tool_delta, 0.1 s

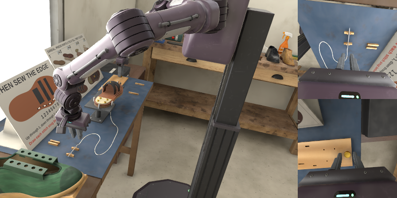R -102 617 1567, 0 100 0, 21 0 98, 34. L -193 586 801, 7 94 33, -98 0 21, 14. Base. Camera 646, 6 44 89, 99 -14 0

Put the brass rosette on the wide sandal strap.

R500500507500500500501 L500500500 B500500500
